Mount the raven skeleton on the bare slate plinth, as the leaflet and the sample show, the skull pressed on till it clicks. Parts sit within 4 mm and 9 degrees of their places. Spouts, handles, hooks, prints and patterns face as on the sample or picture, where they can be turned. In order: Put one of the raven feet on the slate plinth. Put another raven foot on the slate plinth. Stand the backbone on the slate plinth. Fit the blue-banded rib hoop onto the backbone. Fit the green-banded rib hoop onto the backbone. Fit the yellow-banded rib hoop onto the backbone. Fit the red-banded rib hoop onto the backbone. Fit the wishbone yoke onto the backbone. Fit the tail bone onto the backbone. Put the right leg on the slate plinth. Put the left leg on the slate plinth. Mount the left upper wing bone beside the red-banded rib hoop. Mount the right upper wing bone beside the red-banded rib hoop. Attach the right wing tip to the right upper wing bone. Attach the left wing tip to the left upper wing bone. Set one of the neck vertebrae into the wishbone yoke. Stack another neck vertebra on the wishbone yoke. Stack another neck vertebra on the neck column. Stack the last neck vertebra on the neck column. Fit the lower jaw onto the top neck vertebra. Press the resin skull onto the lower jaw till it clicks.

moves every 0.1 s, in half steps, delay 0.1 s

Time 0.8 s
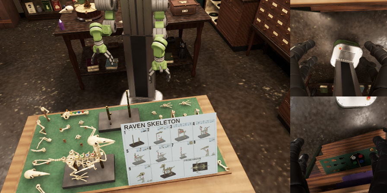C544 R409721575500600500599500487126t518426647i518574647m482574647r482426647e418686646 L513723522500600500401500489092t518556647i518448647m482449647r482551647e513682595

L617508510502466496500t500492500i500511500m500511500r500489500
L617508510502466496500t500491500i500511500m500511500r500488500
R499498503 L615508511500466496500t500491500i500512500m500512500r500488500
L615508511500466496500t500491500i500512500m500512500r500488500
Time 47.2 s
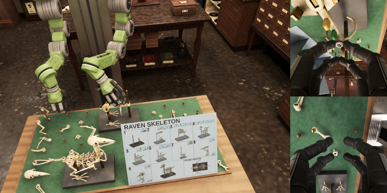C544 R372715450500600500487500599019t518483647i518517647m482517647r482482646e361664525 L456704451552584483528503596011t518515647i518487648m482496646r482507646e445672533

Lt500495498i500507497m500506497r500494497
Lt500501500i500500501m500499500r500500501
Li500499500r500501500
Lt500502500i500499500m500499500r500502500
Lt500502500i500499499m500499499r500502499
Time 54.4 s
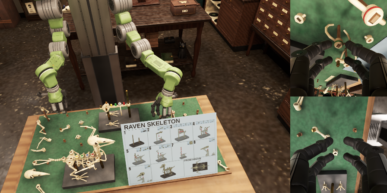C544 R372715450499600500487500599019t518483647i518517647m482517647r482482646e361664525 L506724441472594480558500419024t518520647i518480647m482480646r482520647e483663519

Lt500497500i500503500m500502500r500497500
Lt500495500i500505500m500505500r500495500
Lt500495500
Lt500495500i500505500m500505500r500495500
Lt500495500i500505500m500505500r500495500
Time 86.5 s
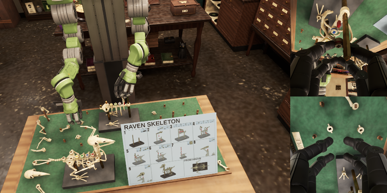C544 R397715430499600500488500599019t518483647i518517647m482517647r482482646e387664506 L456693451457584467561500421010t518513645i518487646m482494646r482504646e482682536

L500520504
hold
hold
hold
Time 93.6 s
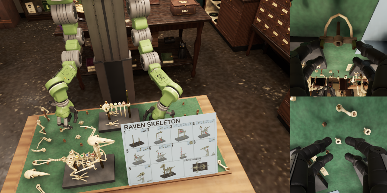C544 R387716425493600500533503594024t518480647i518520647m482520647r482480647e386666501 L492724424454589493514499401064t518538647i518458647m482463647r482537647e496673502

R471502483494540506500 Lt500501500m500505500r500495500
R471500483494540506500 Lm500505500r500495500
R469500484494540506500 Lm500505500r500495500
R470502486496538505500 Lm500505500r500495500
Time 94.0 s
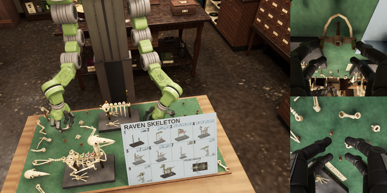C544 R382716421490599499555507583024t518480647i518520647m482520647r482480647e385667499 L492724424454589493514500401065t518539646i518457647m482468647r482532647e496673502

R470502486496538505500 Lm500505500r500495500
R472502485493538504500 Lm500505500r500495500
R471502483491538505500 Lm500505500r500495500
R472502485493538504500 Lm500505500r500495500
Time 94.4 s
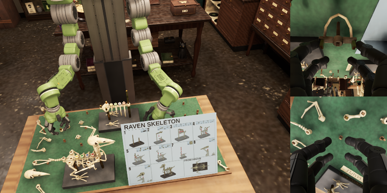C544 R375717417486599498577512562024t518480647i518520647m482520647r482480647e384668494 L492724424454589493514500401065t518539647i518457647m482474647r482526647e496673502

R472500485493538504500 Lm500505500r500495500
R470502486491538505500 Lm500505500r500495500
R469502484493538507500 Lm500505500r500495500
R471502483491538505500 Lm500505500r500495500
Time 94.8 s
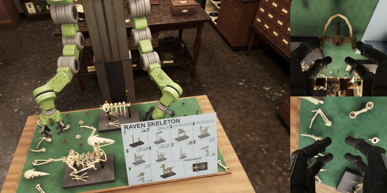C544 R369718414482598498589517542024t518480647i518520647m482520647r482480647e383669492 L492724424454589493514500401065t518539647i518457647m482479647r482521647e496673502

R472502485491538505500 Lm500505500r500495500
R472502485491538505500 Lm500505500r500495500
R472502485490538504500 Lm500505500r500495500
R471500483489538505500 Lm500505500r500495500
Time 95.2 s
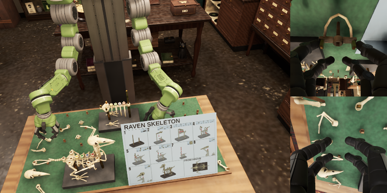C544 R363718410478598498596522515024t518480647i518520647m482520647r482480647e381669488 L492724424454589493514500401065t518539647i518457647m482485647r482515647e496673502

R470500486489538505500e492494484 Lm500505500r500495500
R470502486489538505500 Lm500505500r500495500
R470502486489538505500 Lm500505500r500495500
R472502485489538505500 Lm500505500r500495500
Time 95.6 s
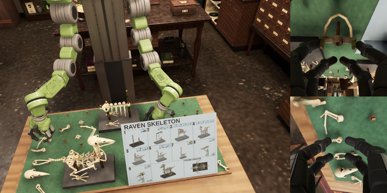C544 R357719406475597497596525487024t518480647i518520647m482520647r482480647e380669485 L492724424454589493514500401065t518539647i518457647m482491647r482509647e496673502

R471500483489538505500 L499494503t500498500i500502500m500502499r500498499
R472502485489536505500 L499488503t500489499i500515499m500512494r500487494
R472502485487536506500 L499480503t500481496i500527495m500523487r500477487
R472502485486536504500 L499472503t500477494i500533492m500527483r500473483
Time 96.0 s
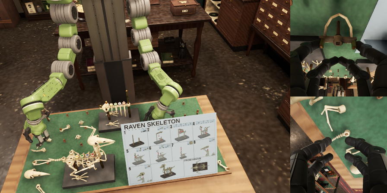C544 R351720402471596497588526461024t518480647i518520647m482520647r482480647e378669481 L491722424454589493514499401061t518537647i518459647m482494646r482505646e496673502

R470500486486538504500 L499466503
R472500485486538504500 L498462504t500477495i500533492m500527484r500473484
R472502485486536504500 L485452507
R472502485486536504500 L471434511
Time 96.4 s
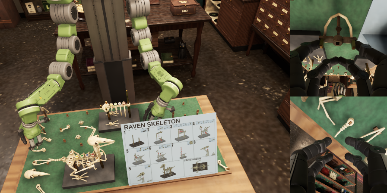C544 R345720399467594496574523436024t518480647i518520647m482520647r482480647e376668478 L491716424454589493514499401060t518536646i518460647m482495645r482505646e496671502

R470502486486536504500 L456418516
R470500486484536505500 L444412520
R472500485484536505500 L437410520
R472500485484536505500 L437410520
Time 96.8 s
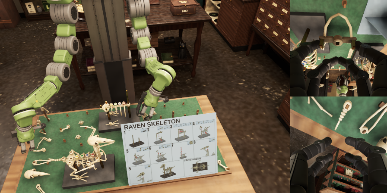C544 R339721395463593496554517418024t518480647i518520647m482520647r482480647e375667474 L482700427454589492514499401060t518536647i518460647m482495645r482505646e492668503

R472500485483536503500 L440412521503502501500
R472502485483536503500e494496490 L443416519e480442503
R472500485483534503500e489488479 L454432517e484448505
R474500485483532503500e489484479 L468452513e490464504
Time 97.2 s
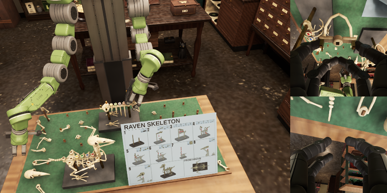C544 R333722391460592495531509405024t518480647i518520647m482520647r482480647e373666471 L469682430455589493514500401060t518536647i518460647m482495645r482505646e488659504

R478500488486526504500 L482472509e493482497
R487500494490518504500 L494490506501500502500e499492498
R493498497494510501500
L504498502
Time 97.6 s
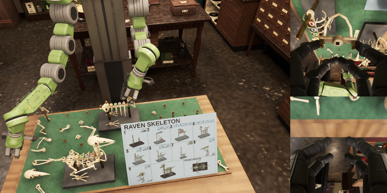C544 R329722388457590495514501401024t518480647i518520647m482520647r482480647e371664468 L466678432454589494514500401060t518536647i518460647m482495645r482505646e486654505

hold
hold
R500498504
hold
hold
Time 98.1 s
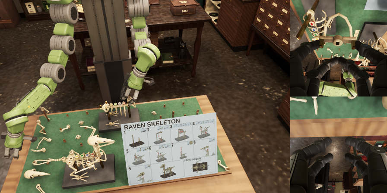C544 R329722388458590494513500401024t518480647i518520647m482520647r482480647e371664468 L466677432454589494514501401060t518536647i518460647m482495645r482505646e486654505

L504500502
hold
hold
hold
B500502500
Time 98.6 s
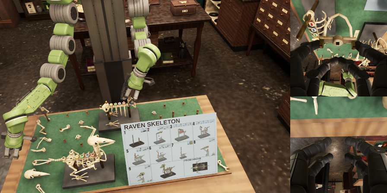C544 R329722388458590494514500401024t518480647i518520647m482520647r482480647e371664468 L466678431454589494514501401060t518536647i518460647m482495645r482505646e486654505

B495510500
B488523500
B480536500
B477543501
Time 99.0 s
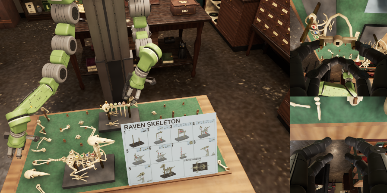C544 R332724391458591495513501401024t518480647i518520647m482520647r482480647e374664470 L470678434455589495514501401060t518536647i518460647m482495645r482505646e490654508

B478543501
B483534501
B490518500
hold
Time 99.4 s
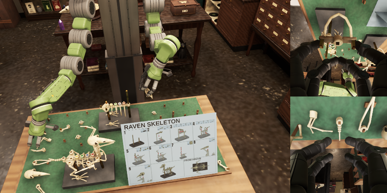C544 R351720404457590494514500401024t518480647i518520647m482520647r482480647e390664481 L489677448453588493514500401060t518536647i518460647m482495645r482505646e506654519

hold
hold
hold
hold
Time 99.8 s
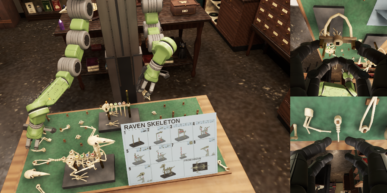C544 R346724401458591495513501401024t518480647i518520647m482520647r482480647e390663481 L484678444454589494514501401060t518536647i518460647m482495645r482505646e506654519

hold
L514496510
hold
hold
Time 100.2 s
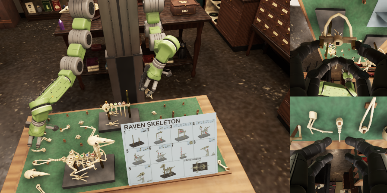C544 R350721403457590494514500401024t518480647i518520647m482520647r482480647e391664482 L488677447453588494514500401060t518536647i518460647m482495645r482505646e506654520

hold
R497510499 L482496504
R502516503 L471490513
R506528506 L451484523
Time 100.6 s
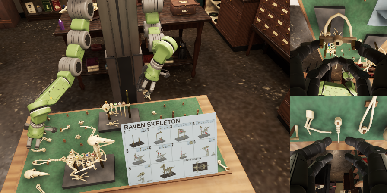C544 R348724402458590495514500401024t518480647i518520647m482520647r482480647e391664482 L484677446454589494514501401060t518536647i518460647m482495645r482505646e506654520

R506536506 L431480526
R504536502 L415478527
R502526499 L411478524
R500514500 L425484520
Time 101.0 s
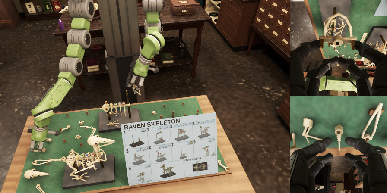C544 R349731402457590495514501401024t518480647i518520647m482520647r482480647e391664481 L470673450454589494514500401060t518535647i518460647m482495645r482505646e501655522

R501504502 L447492516e480502503
L474508511e491504505
L493518507
L503516505
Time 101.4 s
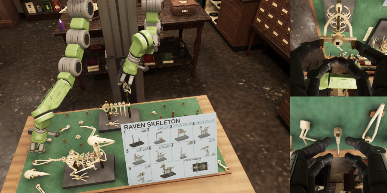C544 R349732402458590494514500401024t518480647i518520647m482520647r482480647e391664480 L460674452454589494514500401060t518535647i518460647m482495645r482505646e497656523

hold
hold
hold
L506506501
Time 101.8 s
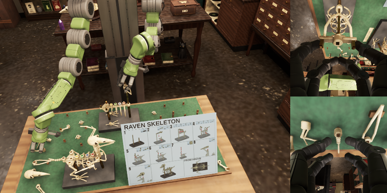C544 R349732402458590494514500401024t518480647i518520647m482520647r482480647e391664481 L460675453454589494514500401060t518535647i518460647m482495645r482505646e497658523

L510512501
R502496503500502500500 L510516501
L506516501
L504518502
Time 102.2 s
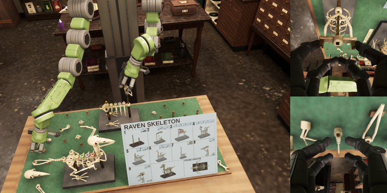C544 R349732402458590495513500401024t518480647i518520647m482520647r482480647e391664480 L461678452454589494514501401060t518535647i518460647m482495645r482505646e497659523

L502522503
L500532504
L501542502
L501546502
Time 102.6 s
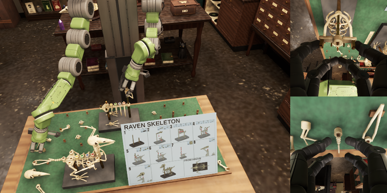C544 R349732402458590495513500401024t518480647i518520647m482520647r482480647e391663480 L461683452454589494514501401059t518535647i518460647m482495645r482505646e498662524

L501548502
L501548502
L501548502
L501548502
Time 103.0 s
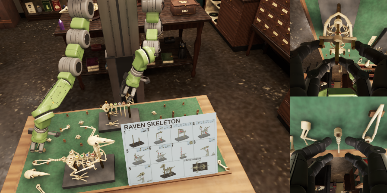C544 R349732402458590495513500401024t518480647i518520647m482520647r482480647e391663480 L461693452454589494514501401059t518535647i518460647m482495645r482505646e498668526

L501546502
L501536502
L501522502
L501510502
